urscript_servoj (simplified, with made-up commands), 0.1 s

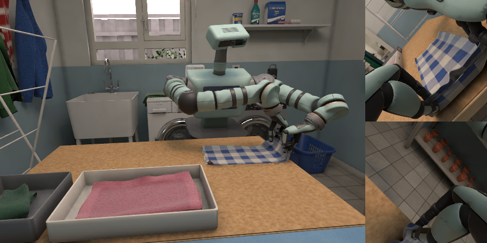R joints 100 18 -64 84 111 -90 22, 461 141 855, 0 -24 -97, 0 97 -24, 0, tips 12 26 105, 15 37 103, 5 38 53. L joints 70 52 -36 85 136 -89 -28, 572 130 856, -1 -21 -98, 4 98 -21, 0, tips 13 -33 105, 15 -43 106, 5 -37 54. Torso joints 130. Base. Camera 1272 -292 1161, -96 8 -25, 9 100 -2
right: servoj([1.7458, 0.3138, -1.1181, 1.4705, 1.9287, -1.5667, 0.3767])
right: rq_move(255)
right: set_thumb([0.012, 0.026, 0.105])
right: set_index([0.015, 0.037, 0.103])
right: set_middle([0.005, 0.038, 0.053])
left: servoj([1.2198, 0.9130, -0.6336, 1.4824, 2.3678, -1.5608, -0.4949])
left: rq_move(255)
left: set_thumb([0.013, -0.033, 0.105])
left: set_index([0.015, -0.043, 0.106])
left: set_middle([0.005, -0.037, 0.054])
set_torso([0.130])
set_base([0.000, 0.000, 0.0000])

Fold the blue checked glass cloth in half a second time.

right: servoj([1.7370, 0.4304, -1.0754, 1.6041, 1.9641, -1.5649, 0.4077])
right: rq_move(253)
right: set_thumb([0.015, 0.051, 0.095])
right: set_index([0.018, 0.021, 0.094])
left: servoj([1.3243, 0.8950, -0.6870, 1.5054, 2.3363, -1.5752, -0.3770])
left: set_thumb([0.014, -0.052, 0.097])
left: set_index([0.017, -0.026, 0.098])
left: set_middle([0.005, -0.038, 0.053])
set_base([0.000, 0.000, 0.0001])
